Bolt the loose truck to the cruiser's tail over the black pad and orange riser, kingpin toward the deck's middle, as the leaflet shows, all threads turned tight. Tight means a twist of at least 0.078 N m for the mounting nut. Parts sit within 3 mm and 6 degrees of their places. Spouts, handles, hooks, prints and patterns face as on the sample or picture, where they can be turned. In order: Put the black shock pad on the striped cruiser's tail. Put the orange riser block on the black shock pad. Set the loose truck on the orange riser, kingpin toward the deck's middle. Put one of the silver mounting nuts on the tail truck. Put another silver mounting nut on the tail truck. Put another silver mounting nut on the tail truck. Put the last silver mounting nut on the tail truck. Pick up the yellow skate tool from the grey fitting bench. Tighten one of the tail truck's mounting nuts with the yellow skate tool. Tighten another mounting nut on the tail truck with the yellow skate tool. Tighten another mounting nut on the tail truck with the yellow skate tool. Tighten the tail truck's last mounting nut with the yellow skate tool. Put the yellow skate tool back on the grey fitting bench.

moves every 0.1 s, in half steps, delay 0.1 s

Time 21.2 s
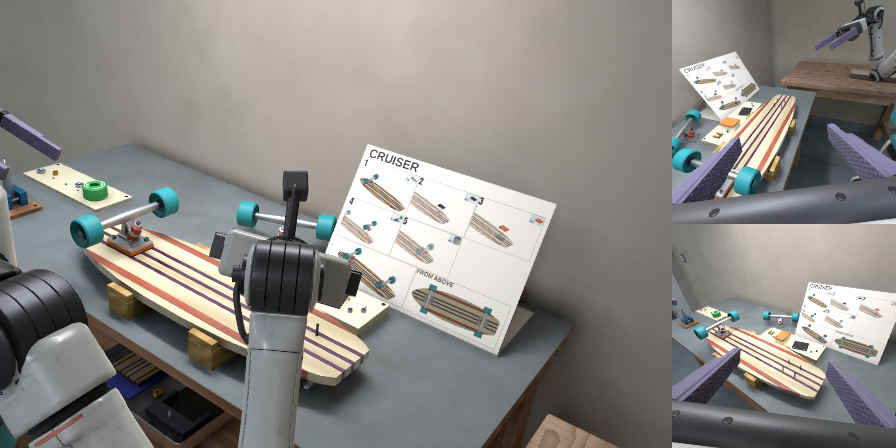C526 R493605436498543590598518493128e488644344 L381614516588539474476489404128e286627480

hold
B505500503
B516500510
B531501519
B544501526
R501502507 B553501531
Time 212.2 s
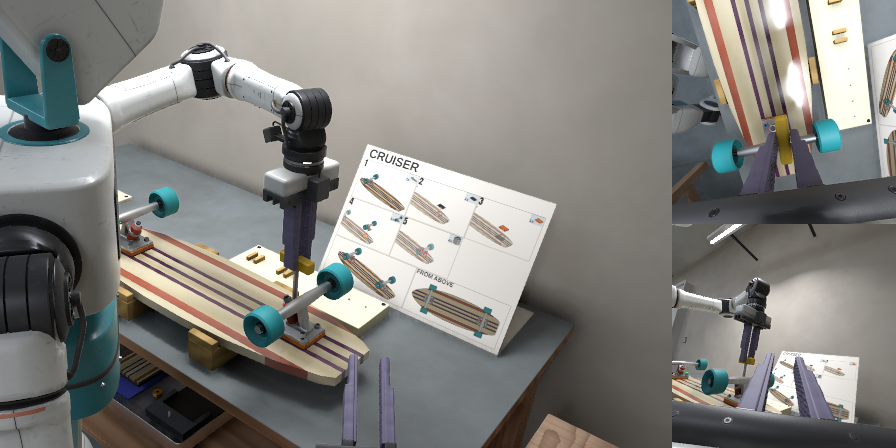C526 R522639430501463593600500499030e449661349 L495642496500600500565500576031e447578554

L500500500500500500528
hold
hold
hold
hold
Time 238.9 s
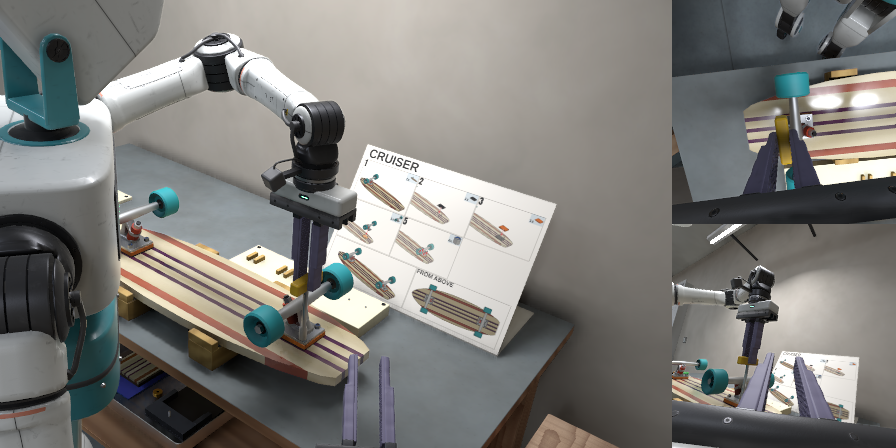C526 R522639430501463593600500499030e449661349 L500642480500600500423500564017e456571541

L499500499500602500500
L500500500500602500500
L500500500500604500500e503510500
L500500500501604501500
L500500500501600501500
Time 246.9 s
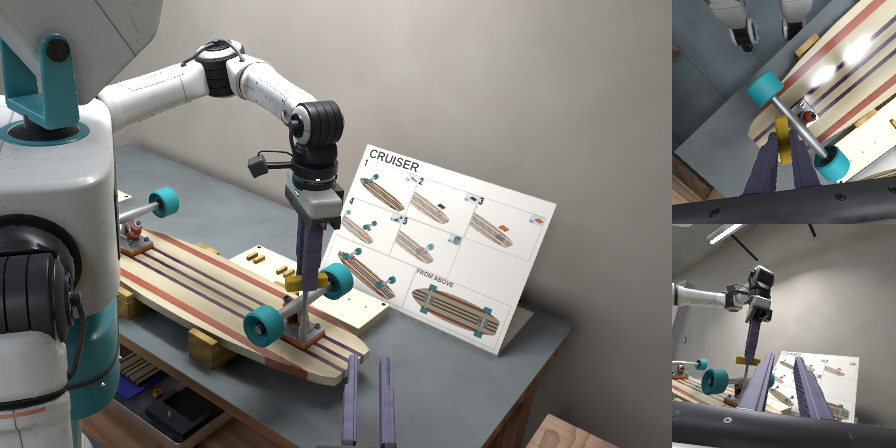C526 R522639430501463593600500499030e449661349 L500642480500600500475500597017e457573542

L500502500500608500500
L500502500500606500500
L500502500500592500500
L500502500500572500500
L500502500500540500500
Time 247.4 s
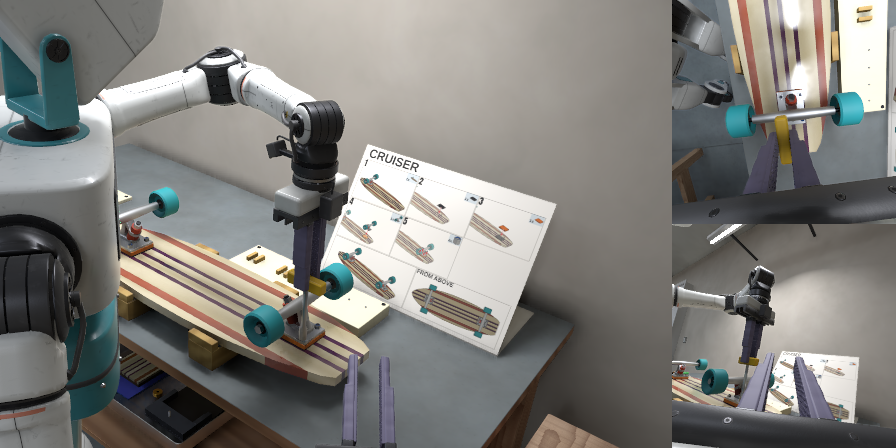C526 R522639430501463593600500499030e449661349 L500642480500600499562500578017e457577542

L500502500500514500500
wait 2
L500502500500500500540
L500502500500498500540
L500502500500498500540
L500502500500498500540
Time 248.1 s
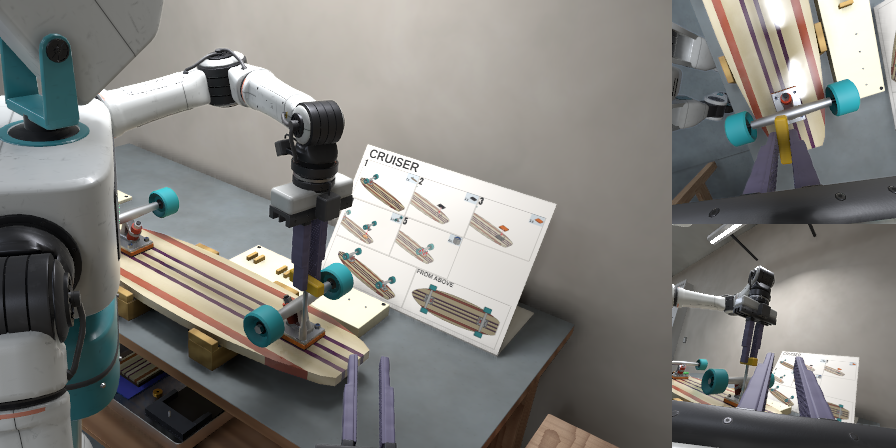C526 R522639430501463593600500499030e449661349 L500642480500600499571500570017e457578542

L500502500500500500540
L501498499500500500540
L501498499500500500524
hold
L500500500
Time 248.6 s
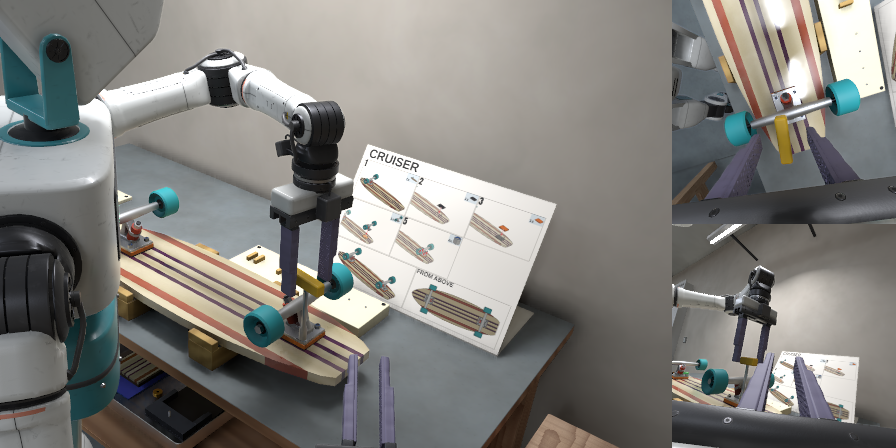C526 R522639430501463593600500499030e449661349 L500642480500600500572500570078e458578542

hold
L500500500500494500500
L500500500500470500500
L500500500500444500500e499488499
L500500500500418500500
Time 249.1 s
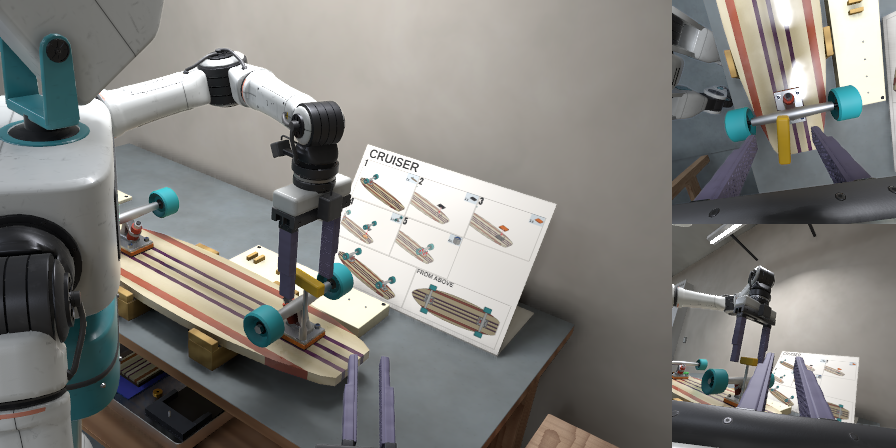C526 R522639430501463593600500499030e449661349 L500642480500600500560500580081e458578542

L500500500500400500500
L499500499499394501500
L500500500499392501500e496484498
L500500500500392500500
L500500500500392500500
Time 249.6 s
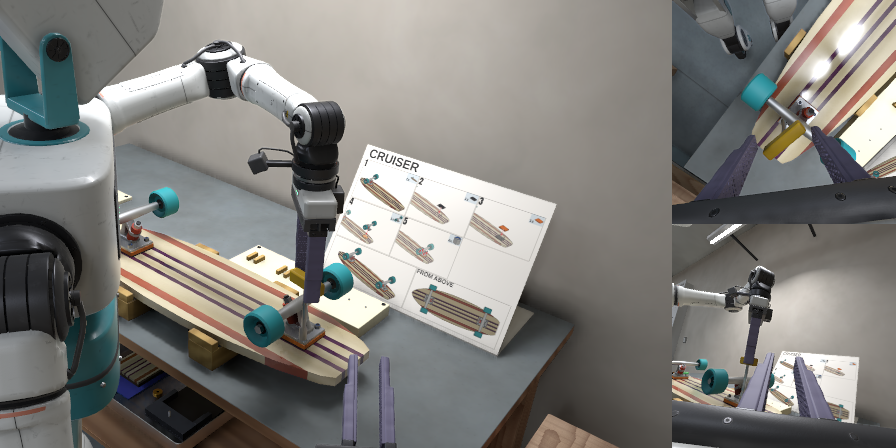C526 R522639430501463593600500499030e449661349 L500642480500600500470500595081e457574542

L500500500499392501500e496484498
L500500500499392501500
L499500501500392500500
L500500500500392500500
L500500500500392500500e495478494
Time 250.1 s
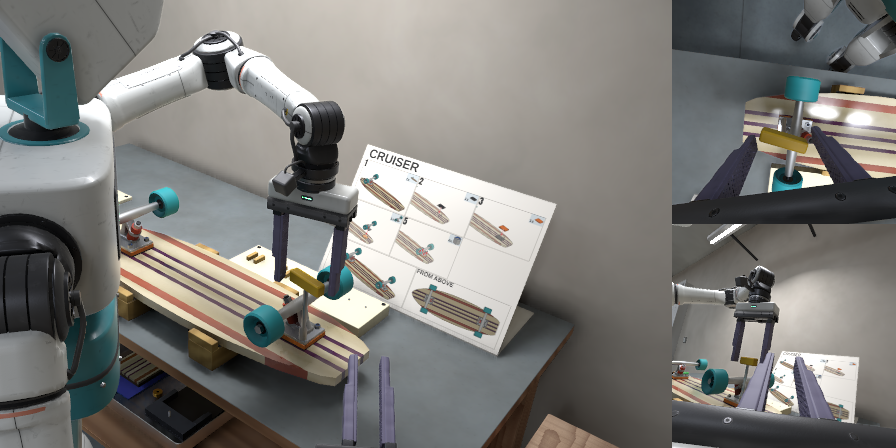C526 R522639430501463593600500499030e449661349 L500642480500600500403500525081e456570541

L500500500500392500500
L500500500500392500500
L500500500500392500500
L500500500500392500500e493476493
L500500500500392500500
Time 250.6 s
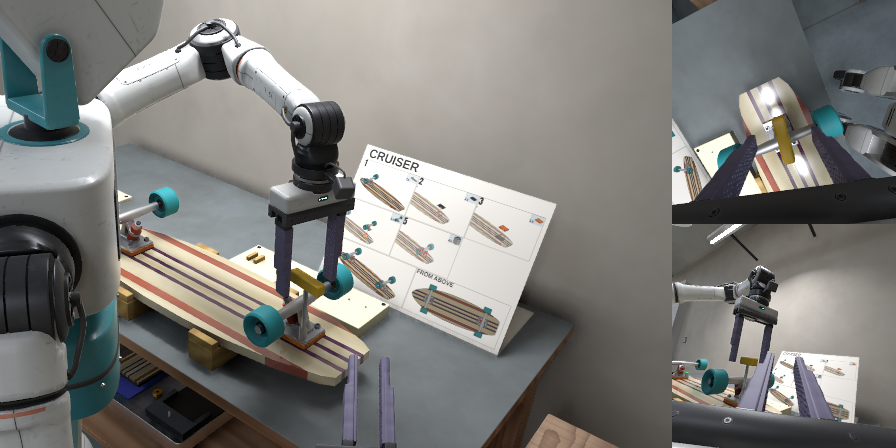C526 R522639430501463593600500499030e449661349 L500642480500600500428500431081e455565539

L500498500500392500500
L500500500500392500500
L500500500499392499500e492472488
L500500500500392500500
L500498500500394500500
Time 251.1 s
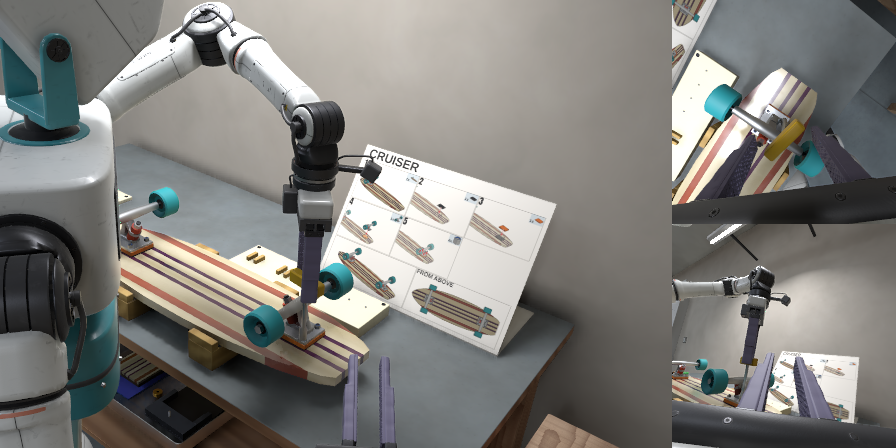C526 R522639430501463593600500499030e449661349 L500642480500600500521500402081e453558536

L500500500500394500500
L500500500500392500500
L500500500500392500500e491468478
L500500500500392500500
L500500500500394500460
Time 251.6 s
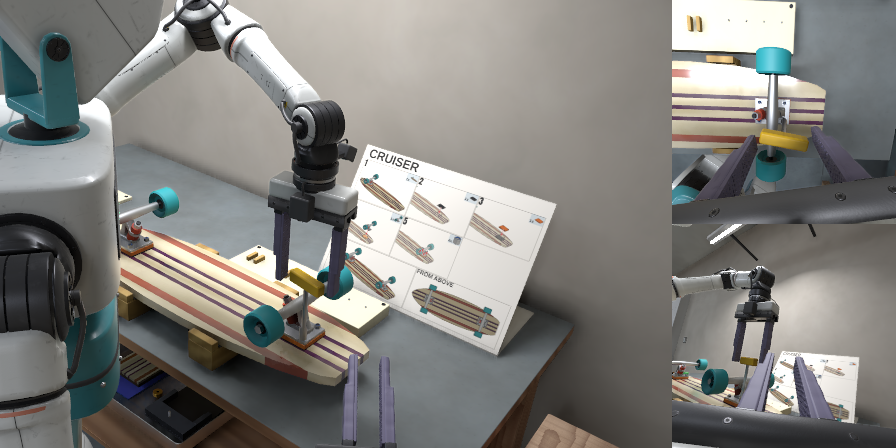C526 R522639430501463593600500499030e449661349 L500642480500600500594500466081e451551532

L500500500500408500460
L500500500500430500460
L500500500500460500460
L500500500500490500460
L500500500499526501460
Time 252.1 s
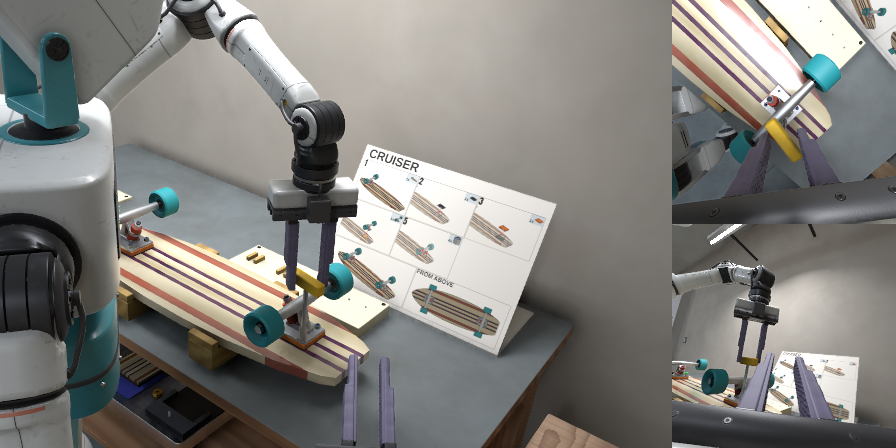C526 R522639430501463593600500499030e449661350 L500642480500600500596500529031e450545527

L500500500499558501500
L499500499500584500500
L499500499500600500500
L500500500500606500500
L500500500500608500500e506526519
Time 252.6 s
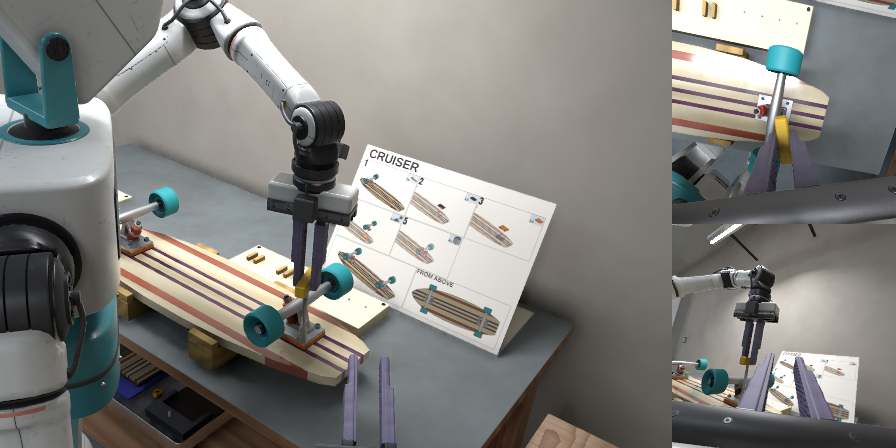C526 R522639430501463593600500499030e449661349 L500642480500600500592500462017e451550531

L499500501500608500500
L500500500500608500500
L500500500500608500500
L500500500500608500500
L500500500500608500500e505520512
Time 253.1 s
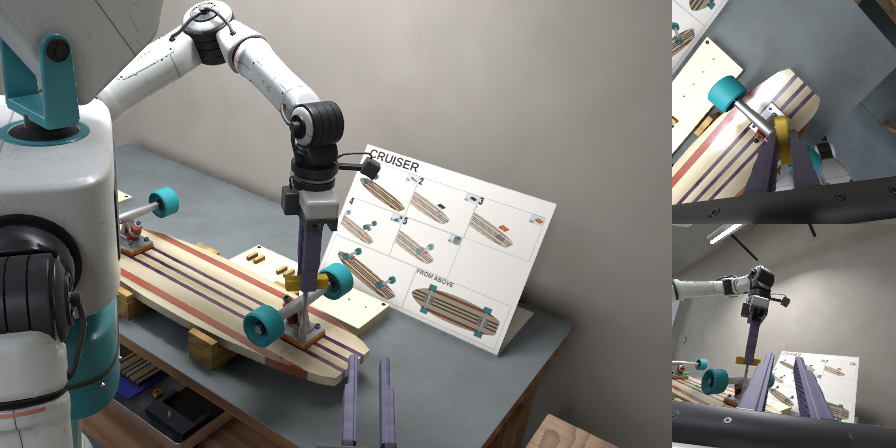C526 R522639430501463593600500499030e449661349 L500642480500600500516500401017e453557536

L500500500500608500500
L500500500500608500500
L500500500500608500500
L500500500500608500500
L500500500500608500500e504516504
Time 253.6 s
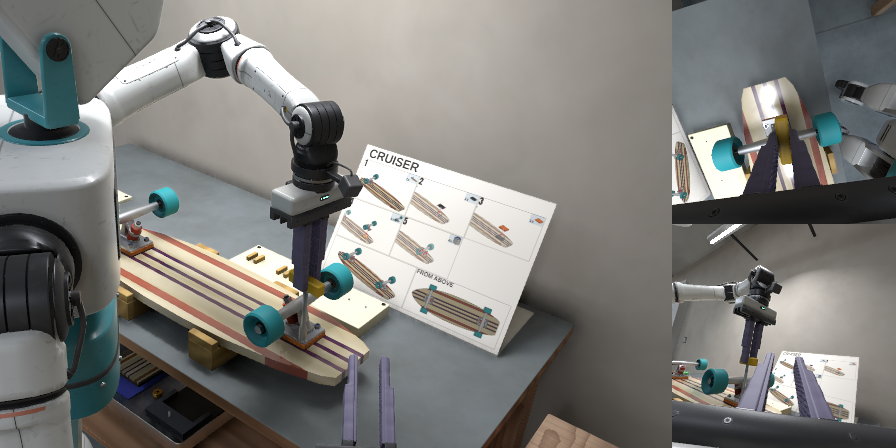C526 R522639430501463593600500499030e449661349 L500642480500600500425500434017e455564539

L500500500500608500500
L500500500500608500500
L500500500500608500500
L500500500500608500500
L500500500500608500500e503512503
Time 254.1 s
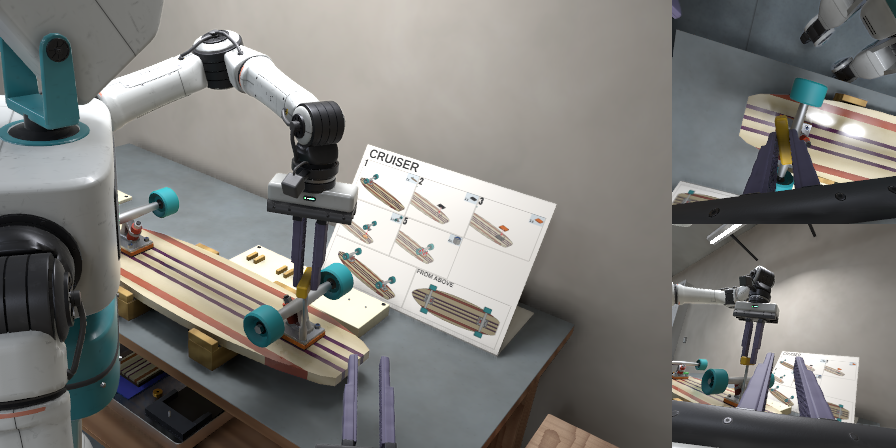C526 R522639430501463593600500499030e449661349 L500642480500600500404500529017e456569541

L500500500500608500500
L500500500500608500500
L500500500500608500500
L500500500500608500500
L500500500500608500500e501510501
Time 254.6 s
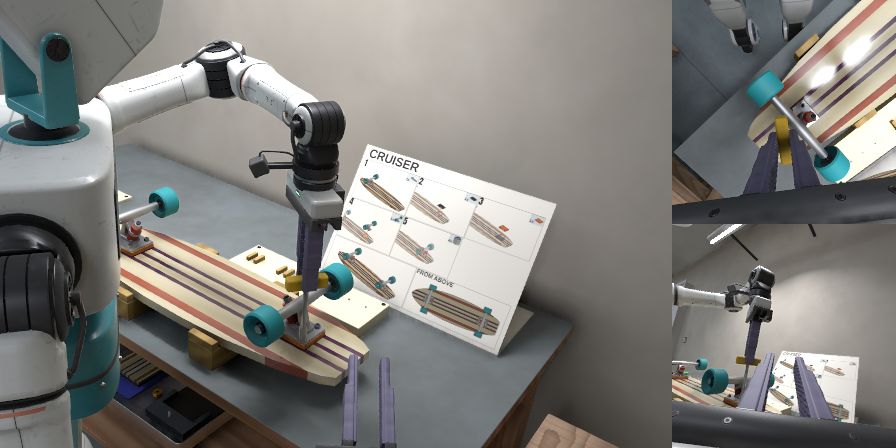C526 R522639430501463593600500499030e449661349 L500642480500600500475500597017e457574541

L500500500500610500500
L500500500500606500500
L500500500500592500500
L500500500500572500500
L499500499500540500500
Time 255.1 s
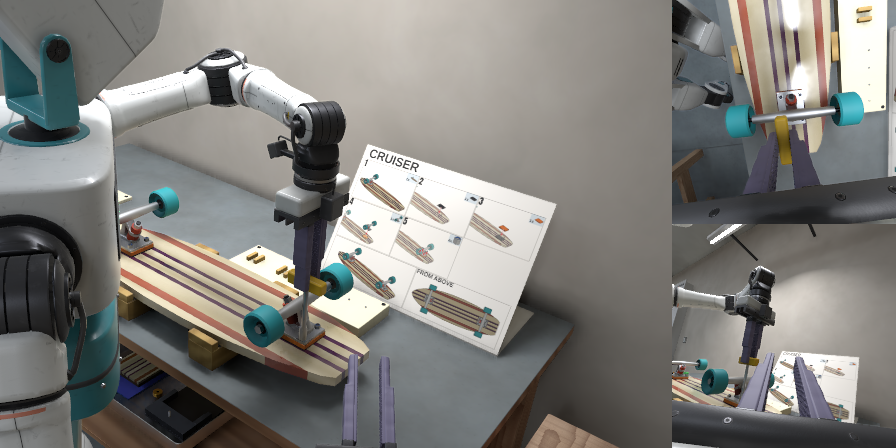C526 R522639430501463593600500499030e449661349 L500642480500600500563500578017e458577542

L499500499500514500500
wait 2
L500500500500500500540
L500500500500500500540
L500500500500500500540
L500500500499498501540
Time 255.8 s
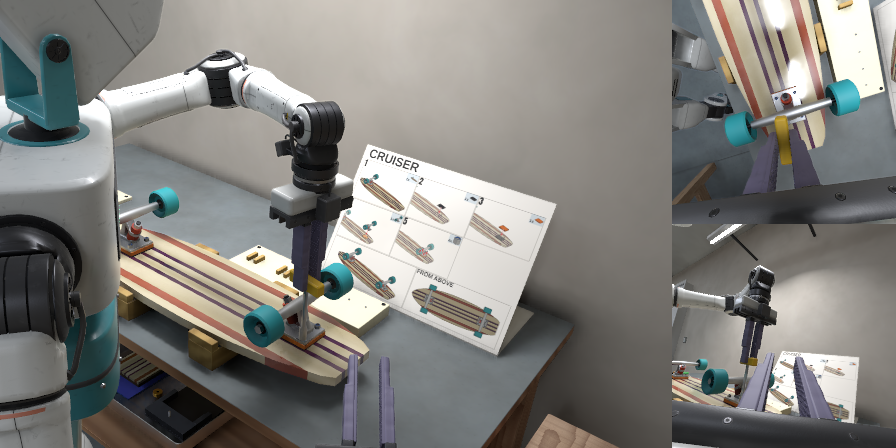C526 R522639430501463593600500499030e449661349 L500642480500600500572500570017e458578542

L500500500500498500540
L500500500500500500537
hold
hold
hold
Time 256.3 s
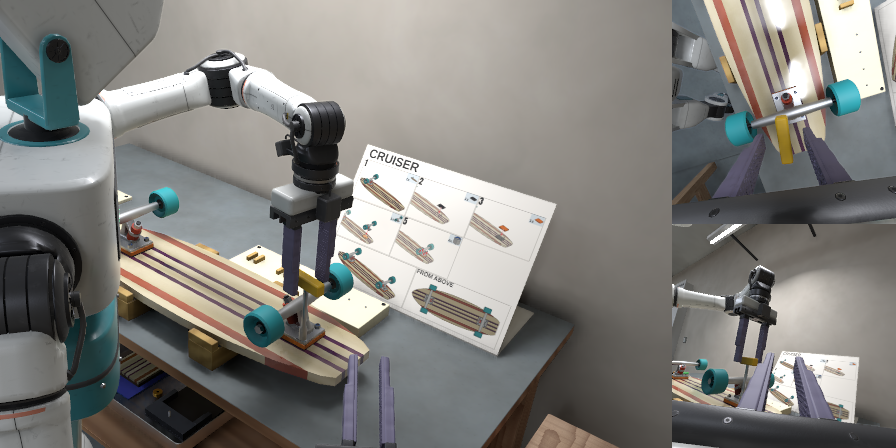C526 R522639430501463593600500499030e449661349 L500642480500600500571500570065e458578542

hold
L500500500500496500500
L500500500500472500500e499490499
L500500500500444500500
L500500500500418500500
